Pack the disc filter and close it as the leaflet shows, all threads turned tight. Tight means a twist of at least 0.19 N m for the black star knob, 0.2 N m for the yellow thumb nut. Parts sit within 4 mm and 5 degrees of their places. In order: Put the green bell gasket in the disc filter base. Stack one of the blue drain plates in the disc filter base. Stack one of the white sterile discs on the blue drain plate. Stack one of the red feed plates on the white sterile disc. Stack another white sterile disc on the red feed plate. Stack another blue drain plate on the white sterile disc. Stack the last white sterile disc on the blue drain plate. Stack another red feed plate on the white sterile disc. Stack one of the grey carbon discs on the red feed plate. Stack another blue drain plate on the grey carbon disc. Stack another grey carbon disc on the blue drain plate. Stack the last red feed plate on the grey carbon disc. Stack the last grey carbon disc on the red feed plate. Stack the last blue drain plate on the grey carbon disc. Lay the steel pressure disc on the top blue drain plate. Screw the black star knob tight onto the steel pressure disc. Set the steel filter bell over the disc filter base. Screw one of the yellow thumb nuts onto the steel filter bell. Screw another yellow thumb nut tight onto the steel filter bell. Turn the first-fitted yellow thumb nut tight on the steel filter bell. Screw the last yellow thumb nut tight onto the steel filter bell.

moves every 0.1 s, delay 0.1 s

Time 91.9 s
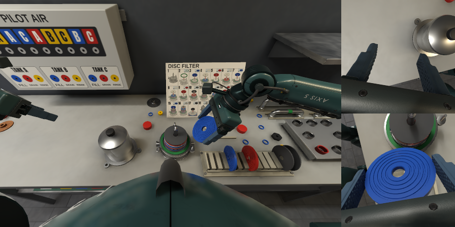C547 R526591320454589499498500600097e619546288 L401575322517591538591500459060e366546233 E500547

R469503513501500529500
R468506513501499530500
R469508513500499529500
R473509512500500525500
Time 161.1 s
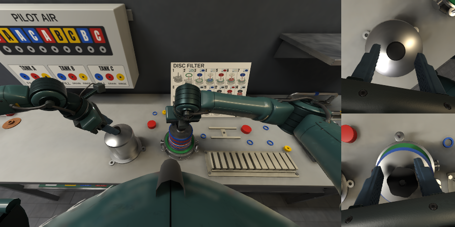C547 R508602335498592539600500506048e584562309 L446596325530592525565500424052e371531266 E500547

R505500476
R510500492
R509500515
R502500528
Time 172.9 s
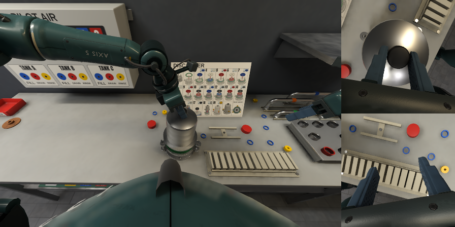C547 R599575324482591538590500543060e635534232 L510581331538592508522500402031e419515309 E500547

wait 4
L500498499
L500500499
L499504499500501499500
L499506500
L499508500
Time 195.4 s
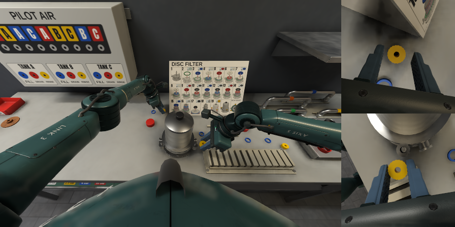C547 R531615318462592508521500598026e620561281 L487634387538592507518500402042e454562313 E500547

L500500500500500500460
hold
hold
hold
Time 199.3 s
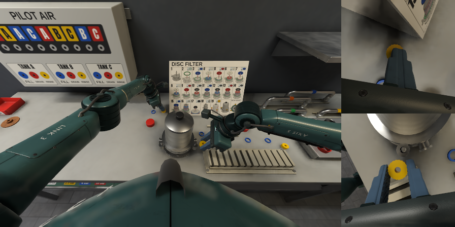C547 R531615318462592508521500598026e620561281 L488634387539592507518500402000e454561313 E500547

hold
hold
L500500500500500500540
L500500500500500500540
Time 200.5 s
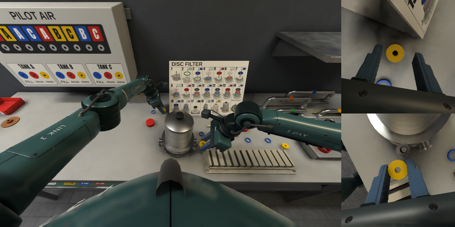C547 R531615318462592508521500598026e620561281 L488634387538592507518500402046e454561313 E500547

L500490502e487493504
L500486501e474489505
L499486500
L500488500
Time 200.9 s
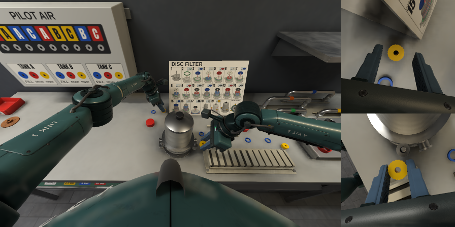C547 R531615318462592508521500598026e620561281 L488629388538592507518500402046e449559314 E500547

L500493500
hold
hold
hold
hold
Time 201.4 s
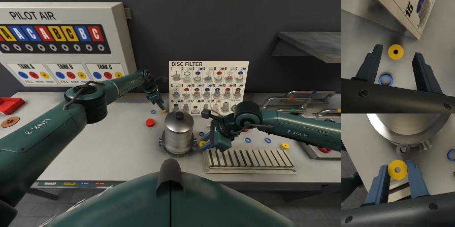C547 R531615318462592508521500598026e620561281 L487627388538592507518500402046e446556315 E500547

L500504500500500500496
L501508500
L501511500
L501512501e530509493
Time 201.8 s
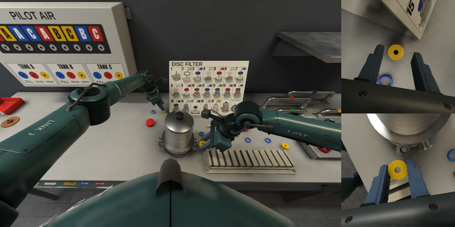C547 R531615318462592508521500598026e620561281 L488629388539592507517500402042e448558314 E500547

L501512499e533509491
L501509498e514505495
L499507498500500500460e496503500
L498502501501500500460e493501501
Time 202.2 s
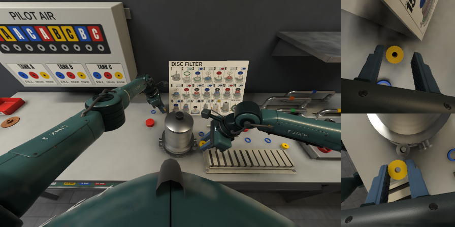C547 R531615318462592508521500598026e620561281 L488633387539592507517500402042e457561312 E500547

L500501500500500500460e497500500
L501500500500500500467
hold
hold
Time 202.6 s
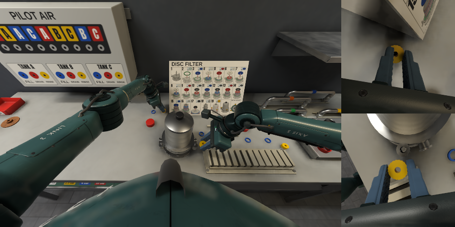C547 R531615318462592508521500598026e620561281 L488634387539592507518500402010e455562312 E500547

hold
hold
hold
hold
L500500500500500500540e496500501
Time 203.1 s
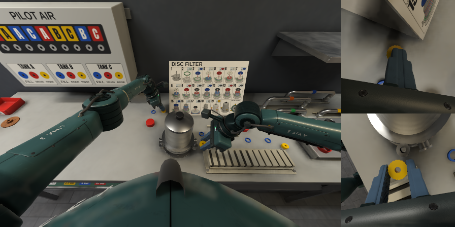C547 R531615318462592508521500598026e620561281 L488634388539592507517501402000e456562312 E500547

L500500500500500500540
L499500500500499500540
L500500500500500500537
L500500500500500500500
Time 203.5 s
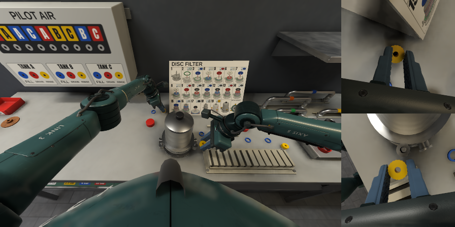C547 R531615318462592508521500598026e620561281 L488634387539592507518500402022e454562313 E500547

hold
hold
hold
L500498500
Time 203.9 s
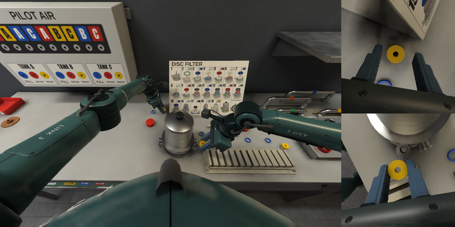C547 R531615318462592508521500598026e620561281 L488634387539592507518500402046e454562313 E500547

L500495500
L499491500
L499486500
L500484500
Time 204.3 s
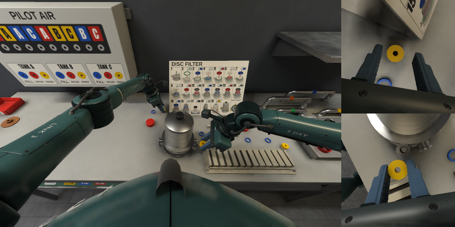C547 R531615318462592508521500598026e620561281 L488631387539592507518501402046e449560313 E500547

L500488500
L500493500
L500497500
hold
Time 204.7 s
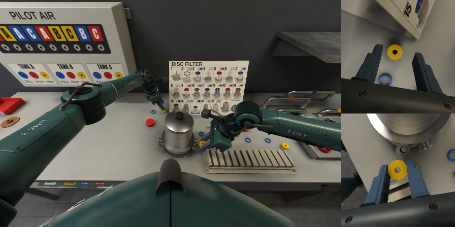C547 R531615318462592508521500598026e620561281 L488626387539592507518500402046e444558314 E500547

hold
L500504500500500500496
L500509501
L501513501
L501515501
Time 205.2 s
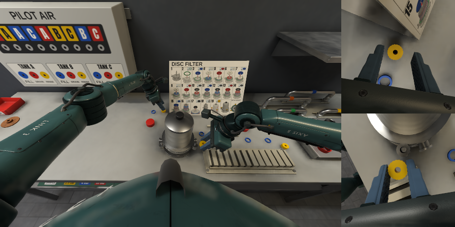C547 R531615318462592508521500598026e620561281 L488628388539592507518500402042e446558314 E500547

L500513500
L500509498500500500460
L500504499500500500460e505502499
L499501500500500500466
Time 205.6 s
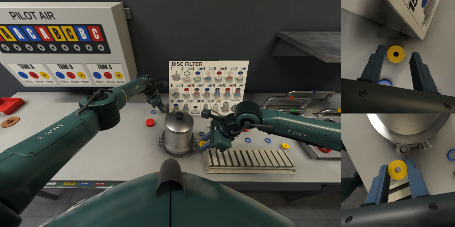C547 R531615318462592508521500598026e620561281 L488633388539592507518500402033e453561313 E500547

hold
hold
hold
hold
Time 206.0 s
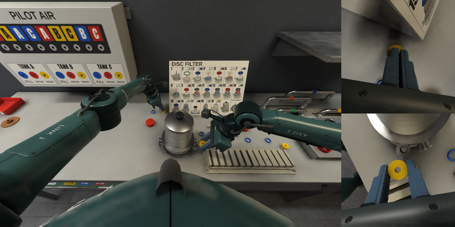C547 R531615318462592508521500598026e620561281 L488633388539592507518500402002e454561313 E500547

hold
hold
L500500500500500500540
L500500500500500500540
L500500500500500500540
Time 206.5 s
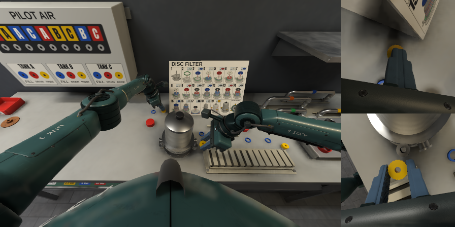C547 R531615318462592508521500598026e620561281 L488633388539592507518500402002e454561313 E500547

L500500500500500500540
hold
hold
hold
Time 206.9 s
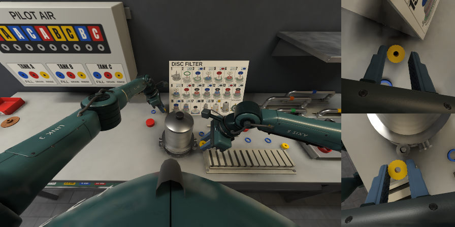C547 R531615318462592508521500598026e620561281 L488633388539592507518500402033e454561313 E500547

hold
hold
L500497501
L500493501e492497502
L501488501e479494504
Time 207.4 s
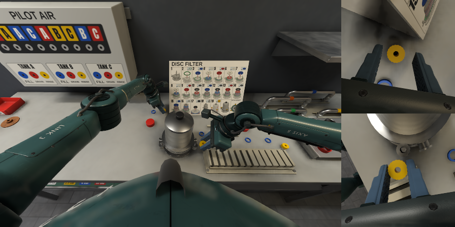C547 R531615318462592508521500598026e620560281 L488633388539592507518500402046e454561313 E500547

L500484501e474491504
L499486500e481493503
L500490500
hold
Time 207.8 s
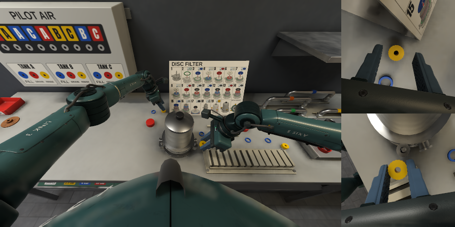C547 R531615318462592508521500598026e620561281 L488627388539592508518501402046e446558314 E500547

L500499500
hold
hold
L500504499500500500496
L500509499
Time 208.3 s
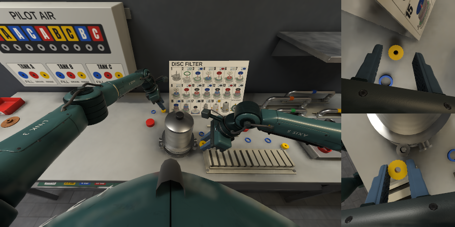C547 R531615318462592508521500598026e620561281 L488626388539592507518500402046e445558314 E500547

L500513500
L500515501
L500513499
L501509498500500500460
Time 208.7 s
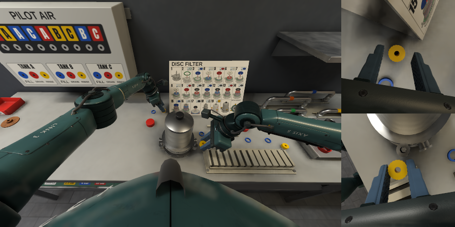C547 R531615318462592508521500598026e620561281 L488631388539592507518500402042e451560313 E500547

L499504499500500500460
L500501500500500500466
L500500500
hold
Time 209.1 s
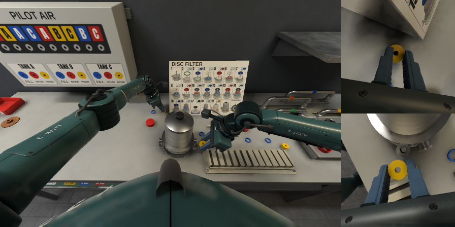C547 R531615318462592508521500598026e620561281 L488633388539592507518500402016e453562313 E500547

hold
hold
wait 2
L500500500500500500540
L500500500500500500540
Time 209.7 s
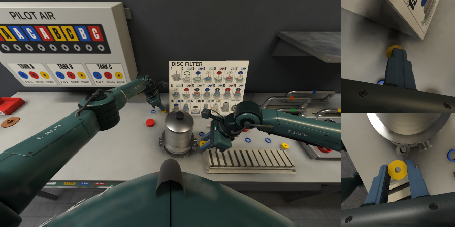C547 R531615318462592508521500598026e620561281 L488633387539592507518500402000e453562313 E500547

L500500500500500500540
L500500500500500500538
hold
hold
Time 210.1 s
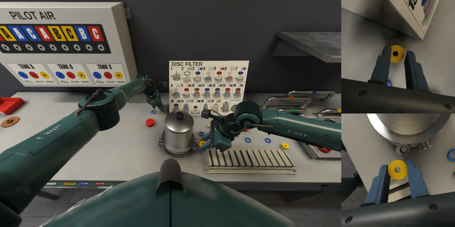C547 R531615318462592508521500598026e620561281 L488633387539592507518500402026e453562313 E500547

hold
hold
hold
L500497501
